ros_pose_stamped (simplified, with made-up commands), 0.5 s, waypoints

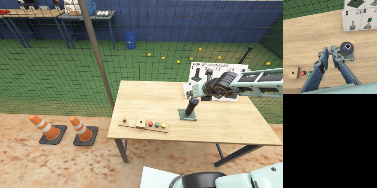R 518 -31 268, 56 17 -81, 30 -95 1, 12. Base. Camera -3 151 778, 66 14 -74, 21 -98 0
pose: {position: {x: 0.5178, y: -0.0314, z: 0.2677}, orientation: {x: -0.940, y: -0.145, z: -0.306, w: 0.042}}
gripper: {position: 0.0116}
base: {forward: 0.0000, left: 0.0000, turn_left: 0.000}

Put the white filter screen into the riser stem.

pose: {position: {x: 0.5236, y: -0.0475, z: 0.2659}, orientation: {x: -0.942, y: -0.128, z: -0.307, w: 0.033}}
gripper: {position: 0.0084}
base: {forward: -0.0001, left: -0.0002, turn_left: 0.000}
